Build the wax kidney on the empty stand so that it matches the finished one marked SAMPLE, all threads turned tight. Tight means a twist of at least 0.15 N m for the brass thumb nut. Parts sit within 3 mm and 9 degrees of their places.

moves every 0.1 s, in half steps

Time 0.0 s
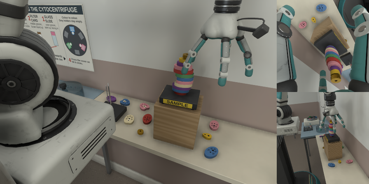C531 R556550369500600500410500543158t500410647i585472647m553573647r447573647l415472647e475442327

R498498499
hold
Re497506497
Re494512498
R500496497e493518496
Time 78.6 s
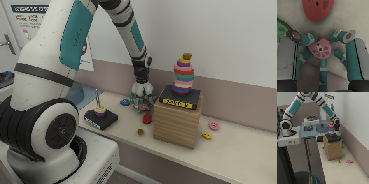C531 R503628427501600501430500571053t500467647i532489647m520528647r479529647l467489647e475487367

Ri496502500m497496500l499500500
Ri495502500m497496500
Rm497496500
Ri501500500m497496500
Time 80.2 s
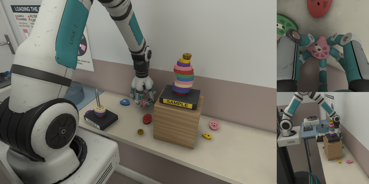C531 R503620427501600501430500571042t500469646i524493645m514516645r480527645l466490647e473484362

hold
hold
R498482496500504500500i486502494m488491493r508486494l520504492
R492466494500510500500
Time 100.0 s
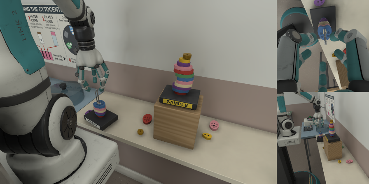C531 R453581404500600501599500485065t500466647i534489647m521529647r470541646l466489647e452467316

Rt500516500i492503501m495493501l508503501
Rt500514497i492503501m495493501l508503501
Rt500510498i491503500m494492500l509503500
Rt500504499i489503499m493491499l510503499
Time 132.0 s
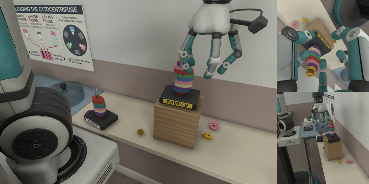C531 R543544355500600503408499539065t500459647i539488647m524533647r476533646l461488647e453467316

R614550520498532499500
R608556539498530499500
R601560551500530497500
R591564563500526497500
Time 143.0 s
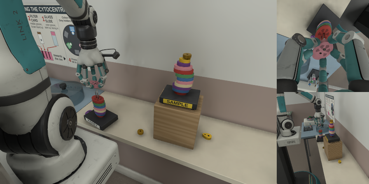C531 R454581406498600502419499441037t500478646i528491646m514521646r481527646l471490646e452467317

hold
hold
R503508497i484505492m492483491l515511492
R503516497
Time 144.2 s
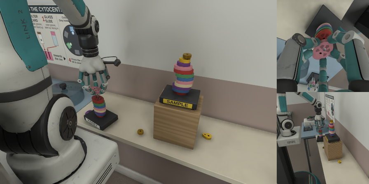C531 R454588406498600501419499441037t500478646i528490645m514520646r481527646l471490646e452467321

hold
hold
hold
R503516497500502500500
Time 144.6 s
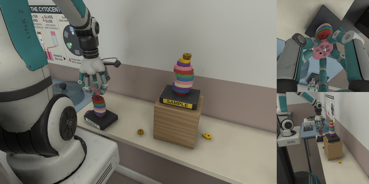C531 R454589406498600502419499441037t500478646i528490645m514520646r481527646l471490646e452467322

R503532497
R501534498
R500526497
R500514497
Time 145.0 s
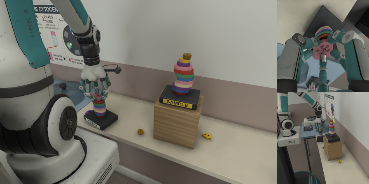C531 R454596406498600501418499442037t500478646i528490645m514520646r481527646l471490646e452468327

R501502498502500501500
hold
Rt500511495i484507493m493483491l515512492
Rt500508496i488505495m494487494r505487495l512508494
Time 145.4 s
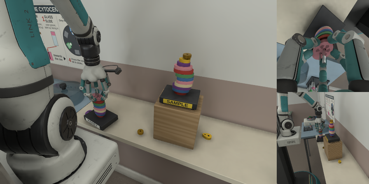C531 R454596406497600502418499442037t500478646i528490646m515520646r481527646l471490646e452468327

Rt500503499i496502499m498495499r502495499l504503499
Rt500499500i500499500m500501500r499500500l499500500
Rr499500500
R501500498i500500499m500500499r499500499
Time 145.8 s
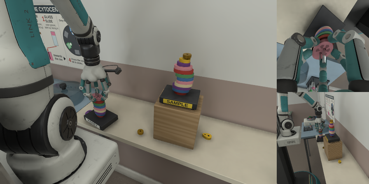C531 R454596406497600502418499442041t500476646i530489646m515522647r480528646l469489647e452468327

Rt500499499i501500499m501500499r499500499l500500499
R501496498t500497500i503499500m502502500r498502500l498500500
R501480498t500490500i507498500m506507500r495506500l493498500
R501462498t500486500i510497500m507509500r493508500l489497500
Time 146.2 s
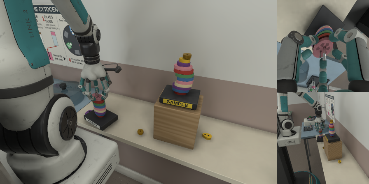C531 R454594406497600502418499442052t500469646i534488646m519526646r477532646l465488646e452467326

R501444496t500489500i507498500r495506500l493498500
R501436496i504499501r498502500l497500500
R501446498i500501501r501499501l501501501
R501464498i499501501
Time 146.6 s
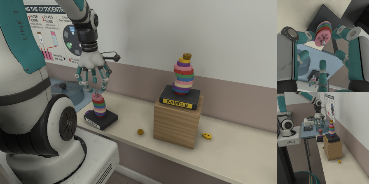C531 R454582406498600502418499442065t500461646i539487646m523532646r474535647l460487647e452467318

R501484498i498501500r502498500l503501500
R501494498i498501500r502497500
hold
Rr502498500
Rt500509500i490503500m508511500r506492500l510503500
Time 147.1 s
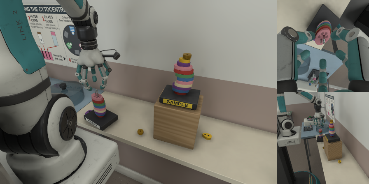C531 R454581406497600502418499442063t500461646i537488647m523532646r476532647l463488647e452467317

Rt500512503i492502502m512516502r505493502l508503502
Rt500513503i492502502m512516502r505493502l508503502
Rt500516499i492503501m511515500r505493501l508503501
Rt500512498i491503500m509512500r506492500l510503500
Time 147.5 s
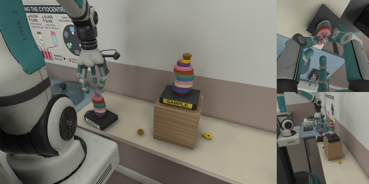C531 R454581406497600502418499442061t500474649i529490649m534547648r482526649l471491649e452467317

Ri489504499m507509500r506491499l511503499
Ri490503498m505507500r506491498l510503498
Rm504506500l506502498
Rm504506500
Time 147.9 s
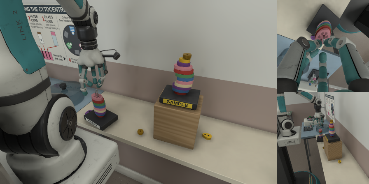C531 R454581406497600502418499442056t500484647i517494647m543560648r489515647l483495647e452467317

Rm504505500
Rm504505500
Rm504505500
Rm504505499
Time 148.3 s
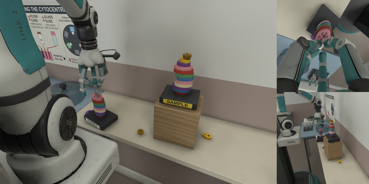C531 R454581406497600502418499442061t500484647i516495647m549567648r490513647l484495647e452467317

R502498501m504506499
R500498518500502500500
R496502539500504500500
R481518563501512498500
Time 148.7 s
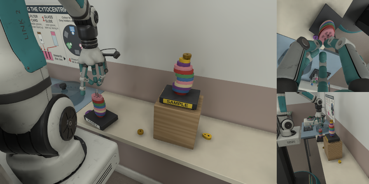C531 R453581410498600502418499443066t500484647i516495647m553573647r490513647l484495647e452467321

R467536580503518497500
R460556582505518497500
R464574574507514495500
R473592561507506495500
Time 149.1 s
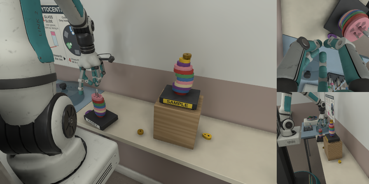C531 R446593427501600504411503454066t500484647i516495647m553573647r490513647l484495647e450471342

R483602548505498497500
R493596530505496497500
R499580517504496498500
R500554506
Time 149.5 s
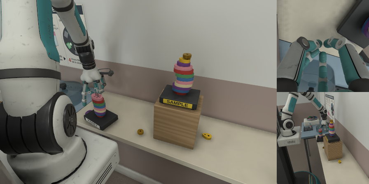C531 R443611435504600506412506452066t500484647i516495647m553573647r490513647l484495647e448479359

R502534501
R501514498
hold
R501498496
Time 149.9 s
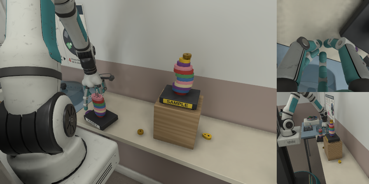C531 R443618436503600507413506452066t500484647i516495647m553573647r490513647l484495647e447480362

hold
hold
R501498498
R501494498t500487500i512496500m465451500r493510500l489496500
R501486498t500484500i515495500m466453500r491513500l485495500
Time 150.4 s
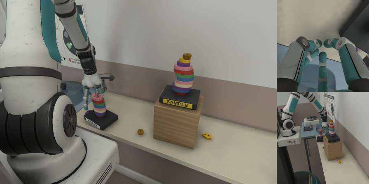C531 R443618436503600507413506452060t500481647i517494647m545562651r489515647l482494647e448480362

R501478496t500483500i517495500m476467496r490514500l484495500
R502474494500498500500t500487500i514496500m495494496r491512500l486496500
R502474494t500489500i512496500m503505499r492511500l488496500
R504476493t500489500i512496500m506508500r493510500l488496500
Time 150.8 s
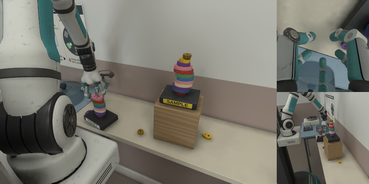C531 R444613435503600507413506451061t500461647i536488647m523531647r478531647l464489646e448478359

R502478491497500500500t500489500i511496500m507509500r493510500l488496500
R501478493496500502500t500489500i511496500m507509500r493509500l488496500
R500480494t500489500i511496500m507509500r493509500l489496500
R498480493499500502500t500489500i511496500m507509500r493509500l489496500
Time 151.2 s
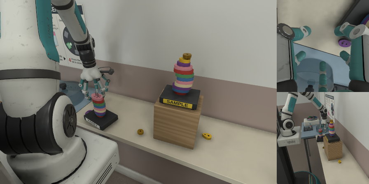C531 R444609434503600505413505451085t500449647i547484647m530541647r470541647l452484647e448477356

R496480492
R495480493497500500500
R497480495i502500500
R497480495499500502500
